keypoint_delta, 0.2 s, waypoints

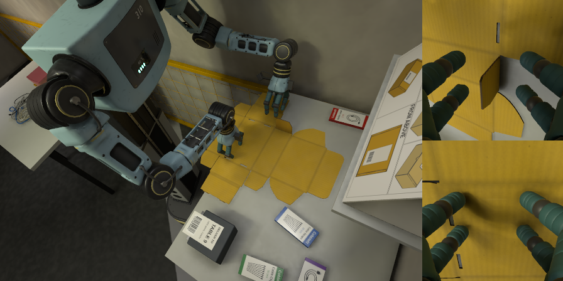R -104 836 498, 0 100 0, 54 0 84, 48, tips 19 -32 131, 19 32 131, -19 32 131, -19 -33 131. L 79 770 609, -22 89 -40, 49 45 75, 48, tips 19 32 131, 19 -32 131, -19 -32 131, -19 32 131. Base. Camera 854, -19 82 54, 98 22 0

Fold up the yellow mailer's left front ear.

R499507499504501505500500497t500503501i500502500m500501501r500499500 L455510544511503508505504500t500499500i500500500m500500500r500500500 B500500500
